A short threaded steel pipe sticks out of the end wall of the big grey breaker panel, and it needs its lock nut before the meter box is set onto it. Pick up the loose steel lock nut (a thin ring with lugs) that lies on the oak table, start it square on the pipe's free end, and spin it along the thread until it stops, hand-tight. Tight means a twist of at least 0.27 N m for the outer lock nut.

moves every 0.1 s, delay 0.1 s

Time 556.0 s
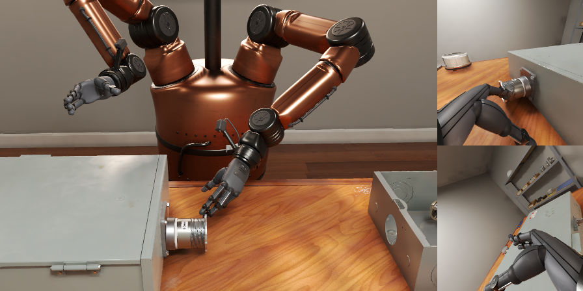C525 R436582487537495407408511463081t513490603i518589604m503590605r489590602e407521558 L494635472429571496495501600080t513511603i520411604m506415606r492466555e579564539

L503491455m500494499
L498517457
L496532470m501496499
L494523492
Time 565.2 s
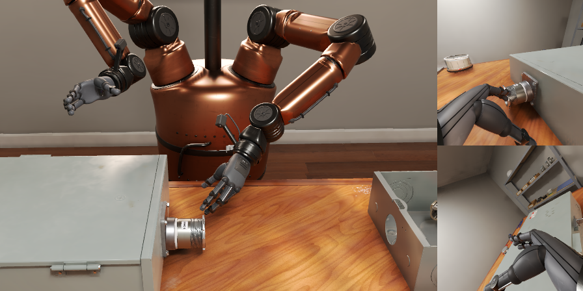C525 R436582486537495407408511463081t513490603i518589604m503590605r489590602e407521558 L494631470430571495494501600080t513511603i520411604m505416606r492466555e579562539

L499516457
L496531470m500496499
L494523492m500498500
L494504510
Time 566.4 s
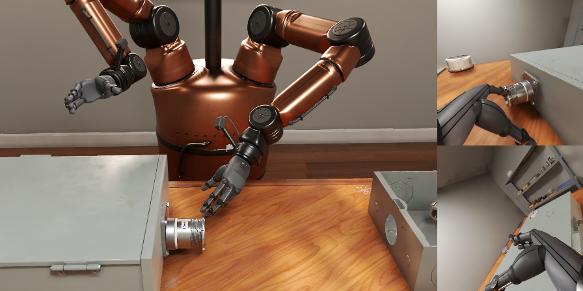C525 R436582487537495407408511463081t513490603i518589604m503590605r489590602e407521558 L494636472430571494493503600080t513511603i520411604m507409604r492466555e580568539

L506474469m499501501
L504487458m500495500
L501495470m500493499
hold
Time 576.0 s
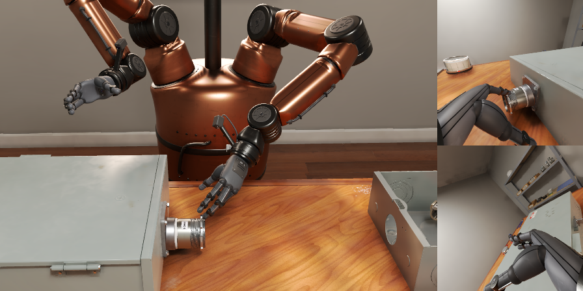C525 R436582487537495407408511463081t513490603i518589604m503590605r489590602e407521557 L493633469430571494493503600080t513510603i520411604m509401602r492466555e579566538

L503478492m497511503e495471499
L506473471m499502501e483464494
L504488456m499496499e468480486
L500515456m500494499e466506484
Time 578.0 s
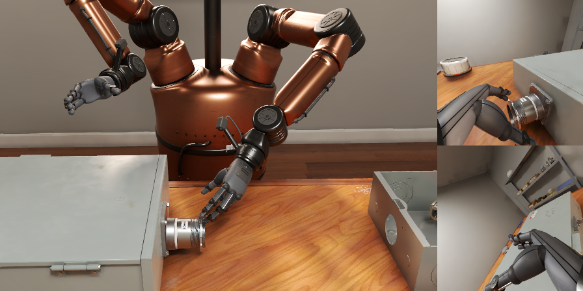C525 R436582487537495407408511463081t513490603i518589604m503590605r489590602e407521558 L494631457429571496495500600080t513510603i520411604m505413606r492466555e570562534

L493505509m500499500
L496489519
L498482523
L498488531m501506501e524495511
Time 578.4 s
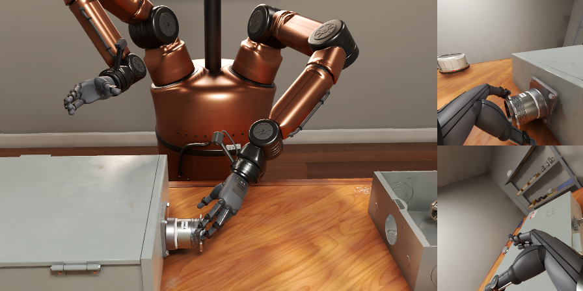C525 R436582487537495407408511463081t513490603i518589604m503590605r489590602e407521558 L492635457430571496495500600080t513510603i520410604m504405604r492466555e569566533

L497498536m502507502e525508511
L497515535m501511503
L497524527m499515504
L500505512m497517505
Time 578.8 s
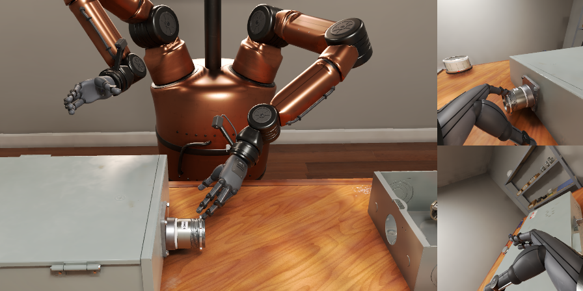C525 R436582487537495407408511463081t513490603i518589604m503590605r489590602e407521557 L492633469430571493493503600080t513510603i520411604m510400602r492466555e579568538

L503480493m495513503
L505474470m498502501
L504489456m499495499
L500513457
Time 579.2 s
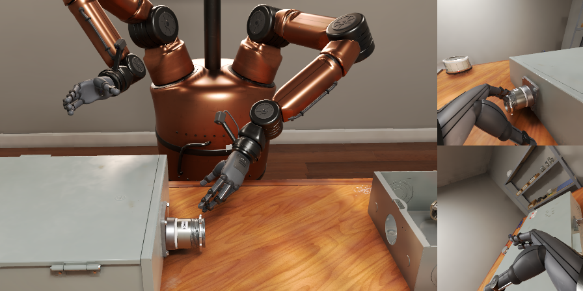C525 R436582487537495407408511463081t513490603i518589604m503590605r489590602e407521557 L493629467429571496495501600080t513510603i520411604m505417606r492466555e577562538

L496531468m500495499
L494524490
L493505509
L496489519
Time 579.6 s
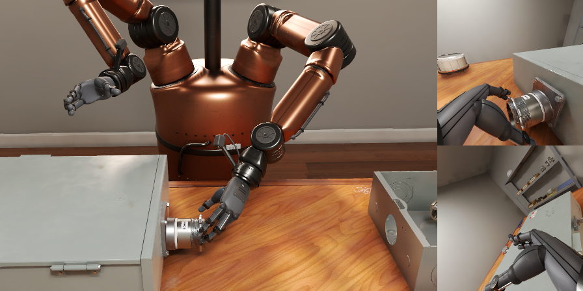C525 R436582486537495407408512463081t513490603i518589604m503590605r489590602e407521557 L492637453429571497495500600080t513510603i520411604m505411605r492466555e566567532

L498483523
L499488531m501506501
L498498537m501508501e526506512
L497514534m501512502e522522510
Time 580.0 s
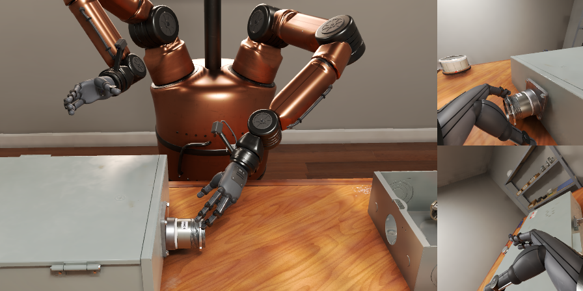C525 R436582487537495407408511463081t513490603i518589604m503590605r489590602e407521557 L492632462430571495494501600080t513510603i520411604m505402603r492466555e574564536

L497523527m499516504e514525506
L500505512m497517505e505499503
L503480493m497513504e494470498
L505474470m498502501e482463493
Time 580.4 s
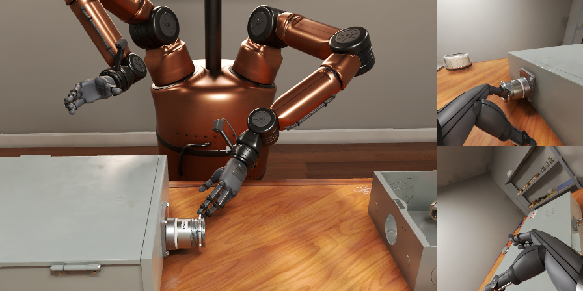C525 R436582487537495407408511463081t513490603i518589604m503590605r489590602e407521558 L492635472429571495494501600080t513510603i520411604m507413605r492466555e581570539

L504489456m499495499e468478486
L500514457m499493499e465505483
L497531468e473525487
L494525490
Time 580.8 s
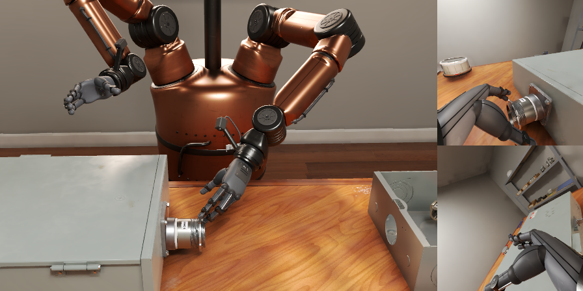C525 R436582487537495407408511463081t513490603i518589604m503590605r489590602e407521557 L494631457429571496495500600080t513510603i520411604m505413606r492466555e570562534

L493505509
L496489519
L498482523
L499488531m501506501
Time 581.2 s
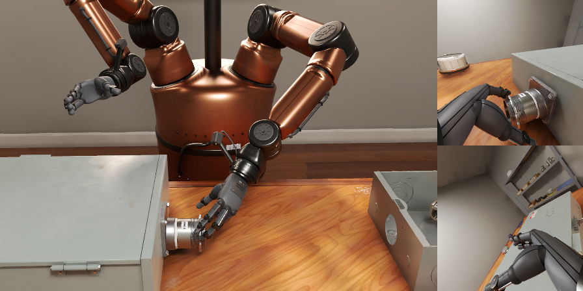C525 R436582487537495407408511463081t513490603i518589604m503590605r489590602e407521558 L492635457429571496495500600080t513510603i520410604m504405604r492466555e569567533

L497498537m502507501
L497515535501501500500m501512502
L497524527m499516503
Re500500500 L500505512m496518505e506502503
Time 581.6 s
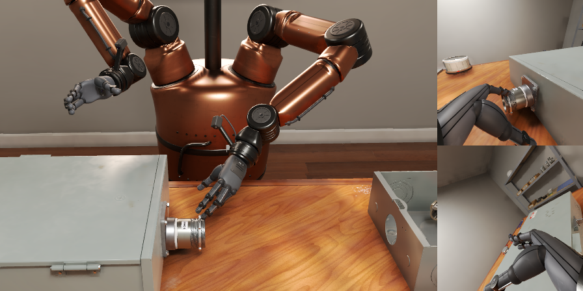C525 R436582487537495407408511463081t513490603i518589604m503590605r489590602e407521557 L492633469430571494493502600080t513510603i520411604m510400601r492466555e579568538

L503481494m494518505
L505474470m497504502
L504486458m499496500
L501495469m499493499
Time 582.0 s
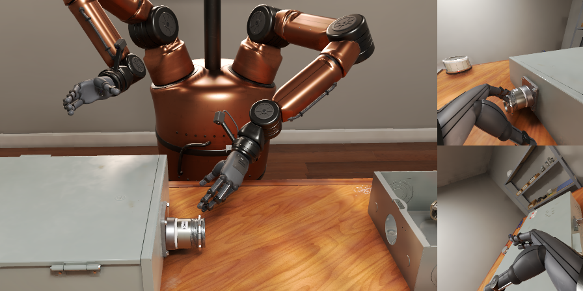C525 R436582487537495407408511463081t513490603i518589604m503590605r489590602e407521558 L493629467430571496495500600080t513510603i520411604m506418606r492466555e577563538

R500500500 L500498488
L501499499500500500500m500497499
R500499501
hold
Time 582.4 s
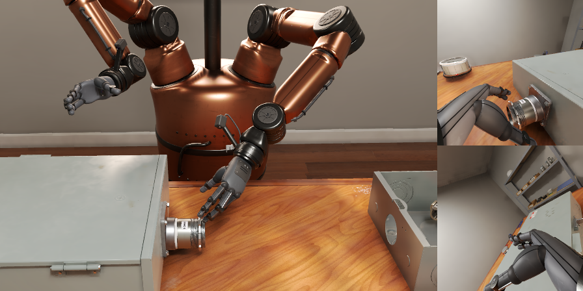C525 R436582487537495407408511463081t513490603i518589604m503590605r489590602e407521558 L494628459430571497495500600080t513510603i520411604m505411605r492466555e571559535

hold
L498519489
L497534480
L494526490
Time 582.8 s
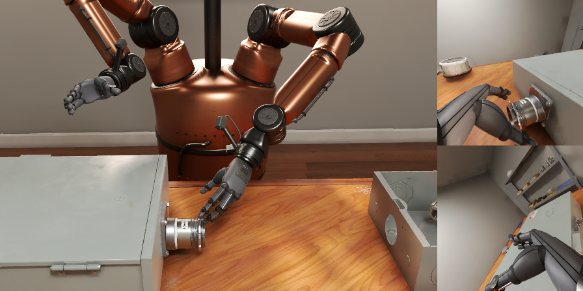C525 R436582487537495407408511463081t513490603i518589604m503590605r489590602e407521557 L494631457430571497495500600080t513511603i520411604m505411605r492466555e569562534

L493505507
L496488518
L498481523
L498487531m502504501
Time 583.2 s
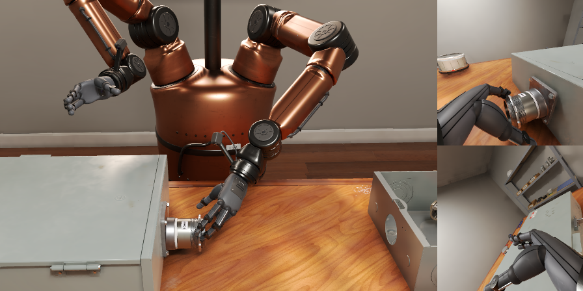C525 R436582487537495407408511463081t513490603i518589604m503590605r489590602e407521557 L492635457430571496495500600080t513511603i521410604m504407604r492466555e569566533

L497498536m502507502
L497514534m501511503e522523510
L497523527m499515504
L500505512m497517505
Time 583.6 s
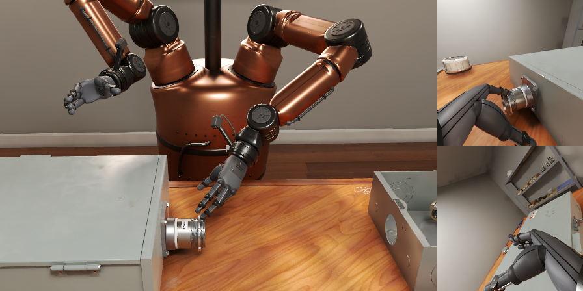C525 R436582487537495407408511463081t513490603i518589604m503590605r489590602e407521558 L492633469430571494494502600080t513510603i520411604m510400602r492466555e579569538

L503482494m494518505
L504475470m497505501
L504489456m498496499
L500513456m499493499
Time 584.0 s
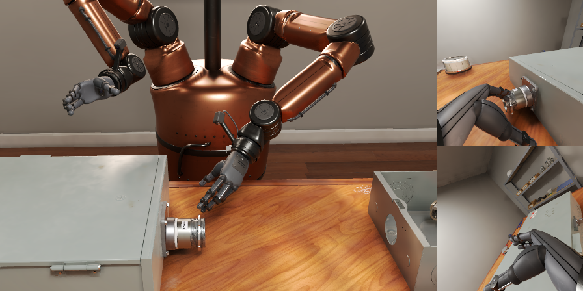C525 R436582487537495407408511463081t513490603i518589604m503590605r489590602e407521558 L493629467430571496495501600080t513510603i520411604m506418607r492466555e577563538

L497530468
L494524490
L494506509
L496490519
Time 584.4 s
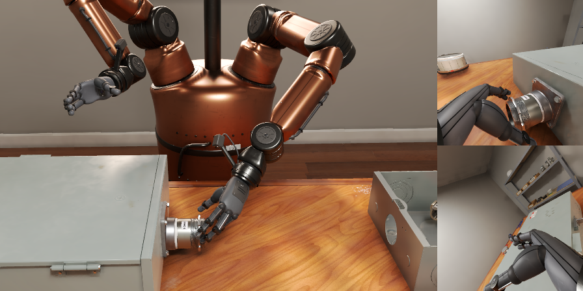C525 R436582486537495407408511463081t513490603i518589604m503590605r489590602e407521558 L492637453429571497496500600080t513510603i520411604m505411606r492466555e566567532

L498482524m501503500
L497487530m502505501
L497499536m502507501e525510511
L497515535m501511502
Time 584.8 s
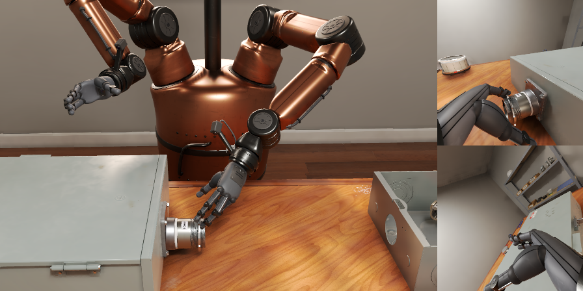C525 R436582487537495407408511463081t513490603i518589604m503590605r489590602e407521558 L492632462430571496494501600080t513510603i520411604m505403603r492466555e574565536

L497523528m499516504
L500504512m496521506
L504482495m491526507
L504478471m494520504
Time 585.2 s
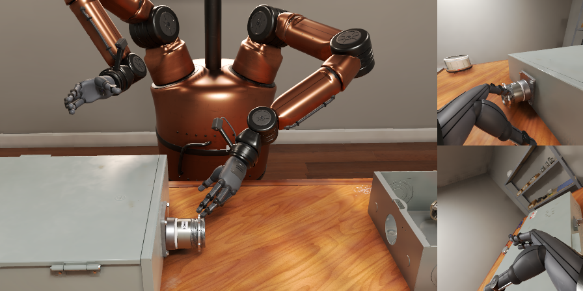C525 R436582487537495407408511463081t513490603i518589604m503590605r489590602e407521558 L492634472430571494494503600080t513510603i520411604m510404603r492466555e581572540

L503490456m498500500
L499513457m500492499
L497530468m501490499
L495525490
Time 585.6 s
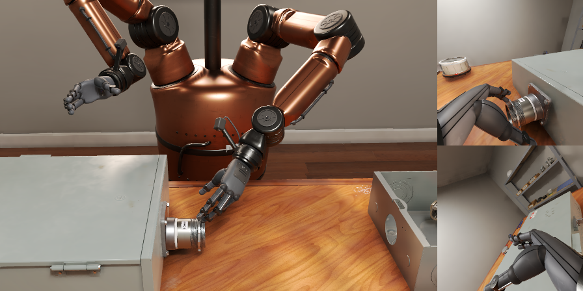C525 R436582487537495407408511463081t513490603i518589604m503590605r489590602e407521558 L493631457429571497495500600080t513510603i520411604m505417606r492466555e570563534

L493506509
L496489519m500499500
L498482523
L499488530m500506501e525499511
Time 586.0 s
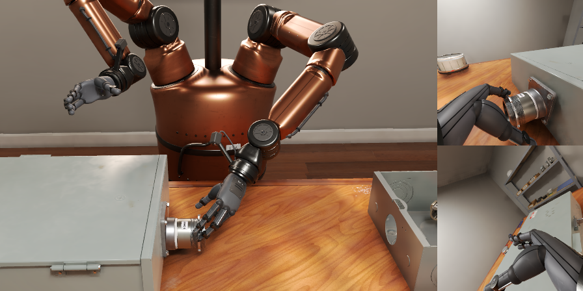C525 R436582487537495407408511463081t513490603i518589604m503590605r489590602e407521558 L491635457430571496495500600080t513511603i520410604m505405604r492466555e569567533

L497498537m501508501e527512512
L497515535m501512502e522523510
R500500500 L497524527m498516504
L500506512m496518505
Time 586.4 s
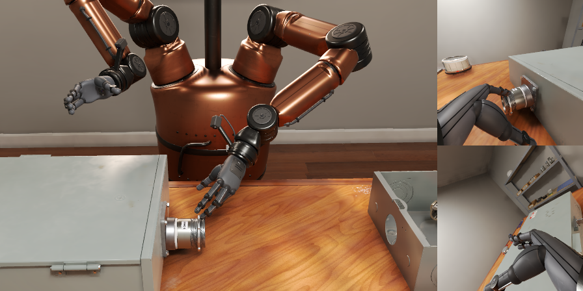C525 R436582487537495407408511463081t513490603i518589604m503590605r489590602e407521558 L492633469430571494494503600080t513510603i520411604m509400601r492466555e579570538

L503481493m495516505
L505474470m498504501
L504489456m499495499
L500513457m500493499
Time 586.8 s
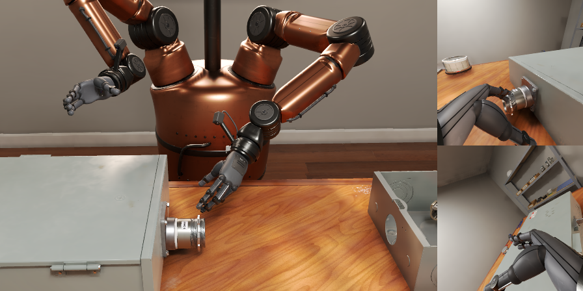C525 R436582487537495407408511463081t513490603i518589604m503590605r489590602e407521558 L493629467430571496495500600080t513510603i520411604m506418606r492466555e578564538

L497530468m500494499
L494525490
L493506509
L496489519
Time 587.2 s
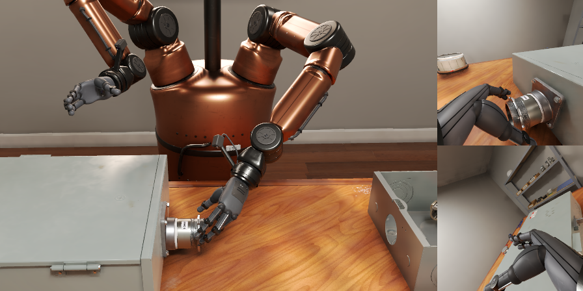C525 R436582486537495407408511463081t513490603i518589604m503590605r489590602e407522558 L492637453429571497496500600080t513510603i520411604m505411605r492466555e566568532

L499482523
L499488531m501506501
L497498536m502507502e527512512
Re499501498 L497515534m501512503e522526510
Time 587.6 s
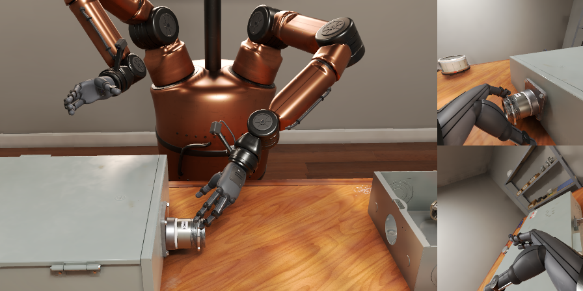C525 R436582487537495407408511463081t513490603i518589604m503590605r489590602e407521558 L491632462430571496494501600080t513511603i520410604m505402603r492466555e574566536

L497524527m498516504
L500506513m496519505
L503483496m490526507
L503478472
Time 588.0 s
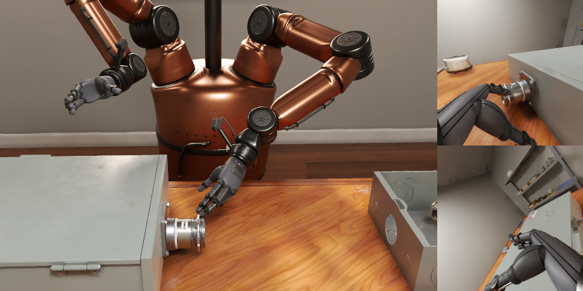C525 R436582487537495407408511463081t513490603i518589604m503590605r489590602e407522557 L492634472430571493494503600080t513510603i520411604m510403603r492466555e582573540

L503489456m498499500
L500513456m500492499
R500500500 L497530468
L494524490m501495499
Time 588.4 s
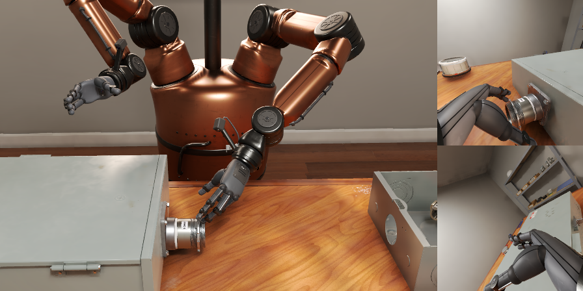C525 R436582487537495407408511463081t513490603i518589604m503590605r489590602e407522557 L493630459429571496495500600080t513510603i520411604m504417606r492466555e570563534

L493506509
R500499501 L496489519
L499482523
L499488531m500506502e524500510
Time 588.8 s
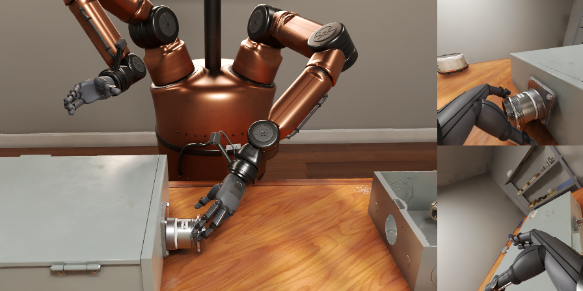C525 R436582487537495407408511463081t513490603i518589604m503590605r489590602e407521558 L491635457430571496495500600080t513511603i520410604m505405604r492466555e569567533

L497499536m501508502e528513513
Re500500500 L497515534m500512503e521525510
L497524528m498517504
L500505513m496522506
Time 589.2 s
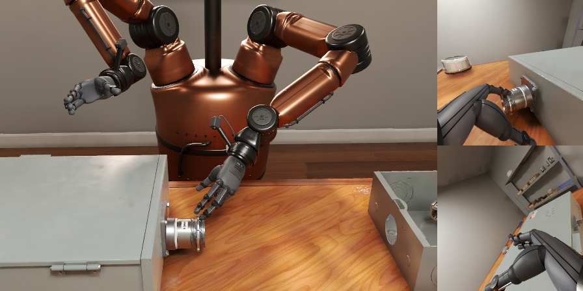C525 R436582487537495407408511463081t513490603i518589604m503590605r489590602e407521558 L491633469430571494494503600080t513510603i520411604m510397600r492466555e579571538

L503483496m491527508
L503478472m494518504
L503486457m498499500
L502494468m500492499
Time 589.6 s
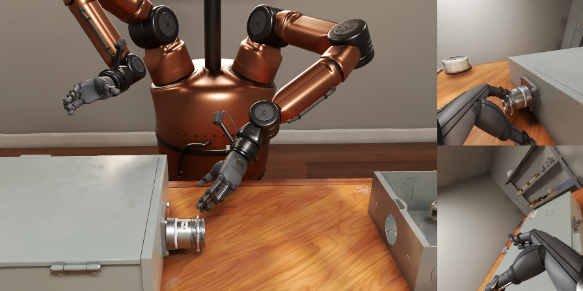C525 R436582487537495407408511463081t513490603i518589604m503590605r489590602e407521558 L492630467430571496495501600080t513510603i520411604m505419607r492466555e578565538

L501497488m501491499
hold
hold
hold
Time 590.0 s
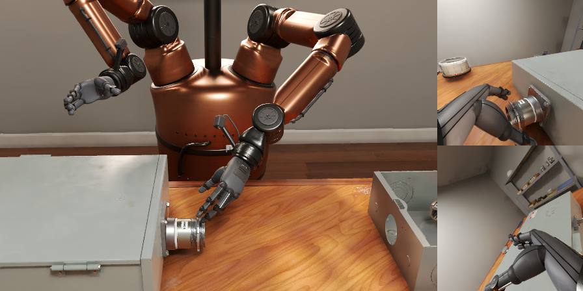C525 R436582487537495407408511463081t513490603i518589604m503590605r489590602e407522557 L493628458429571497495500600080t513511603i520411604m505411606r492466555e571560535

hold
L500500501
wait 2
L500499501
hold
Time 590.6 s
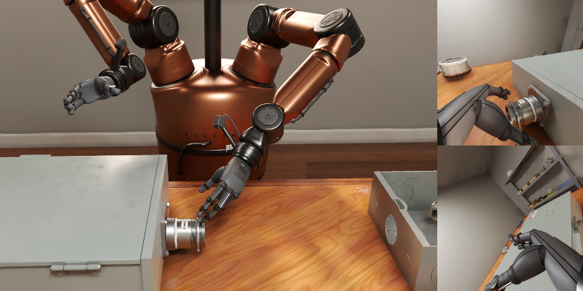C525 R436582487537495407408511463081t513490603i518589604m503590605r489590602e407521558 L493628459430571497495500600080t513511603i520411604m506411606r492466555e571560535

hold
hold
L498518488
L496534478
L493526489
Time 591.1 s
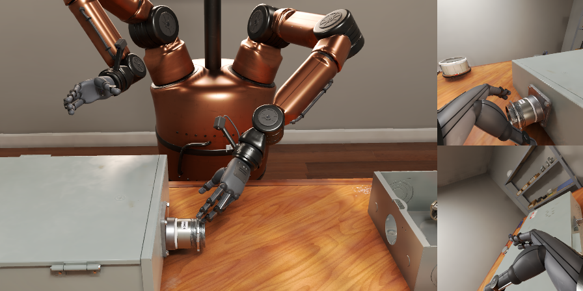C525 R436582487537495407408511463081t513490603i518589604m503590605r489590602e407521558 L493631457429571497495500600080t513511603i520411604m506411606r492466555e570563534

L493505508
L497488519499499500500
L499481523
L498488530m499506501e526500512
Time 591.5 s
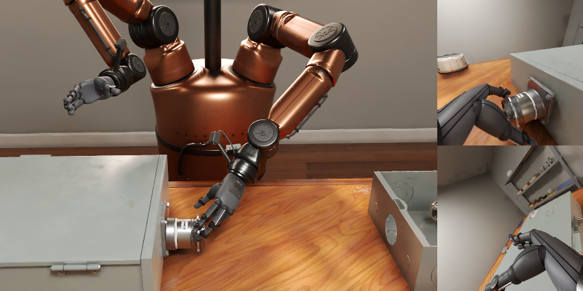C525 R436582487537495407408511463081t513490603i518589604m503590605r489590602e407521557 L491635457430571496495501600080t513511603i520410604m506405604r492466555e569568533

L497499536m499509501e526513512
L497515534m500511502
L497523527m499516503
L501504513m496522506
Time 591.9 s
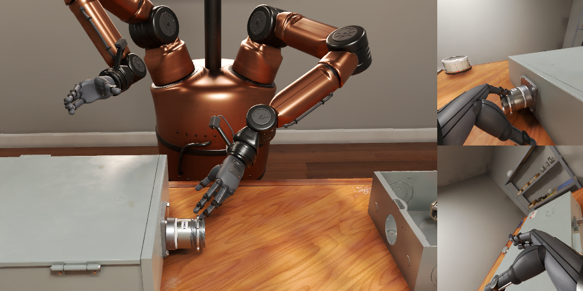C525 R436582487537495407408511463081t513490603i518589604m503590605r489590602e407521558 L491633469430571493493503600080t513511603i520411604m509396600r492466555e580572539

L504482496m493527507
L504477470m496512503
L503489455m499497500
L499513457m499492499
